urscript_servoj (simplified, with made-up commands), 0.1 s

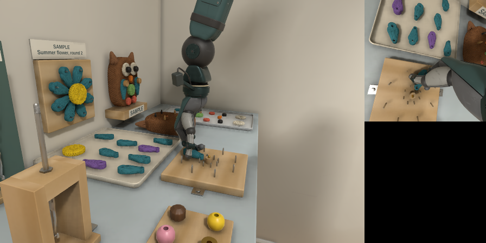R joints -16 49 113 18 27, 439 140 31, -59 12 -80, 78 -16 -60, 0, tips 51 42 119, 21 42 63, 5 40 110. Torso joints 717. Base. Camera 154 565 259, 60 -75 -29, -78 -63 3
servoj([-0.2809, 0.8638, 1.9690, 0.3062, 0.4769])
rq_move(255)
set_thumb([0.051, 0.042, 0.119])
set_index([0.021, 0.042, 0.063])
set_middle([0.005, 0.040, 0.110])
set_torso([0.717])
set_base([0.000, 0.000, 0.0000])

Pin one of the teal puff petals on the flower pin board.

set_thumb([0.052, 0.043, 0.119])
set_index([0.021, 0.041, 0.064])
